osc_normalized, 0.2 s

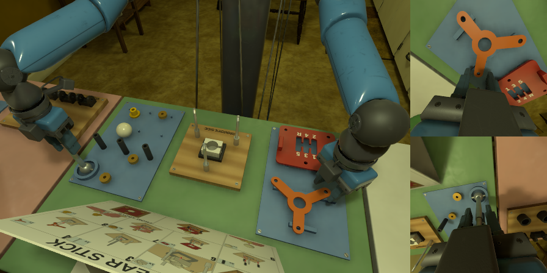R 513 -329 117, 0 0 -100, 0 -100 0, 32. L 430 302 52, 0 0 -100, -80 -60 0, 38. Base. Camera 738 123 558, -59 -22 -77, -28 96 -6

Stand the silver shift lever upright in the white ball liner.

[-0.001, 0.000, -0.017, 0.000, 0.000, 0.000, 0.85, 0.000, 0.000, 0.000, 0.000, 0.000, 0.000, 0.20, 0.000, 0.000, 0.000]
